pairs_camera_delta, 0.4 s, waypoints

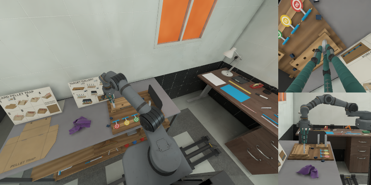R -274 90 967, 0 68 73, -94 26 -24, 17. Base. Camera 919, 0 -68 -73

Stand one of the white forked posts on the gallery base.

position x=+0 y=+10 z=+11 rotation rx=+0.0 ry=+0.2 rz=+0.2 grip=-17 | base forward=+0 left=+0 turn_left=+0.0
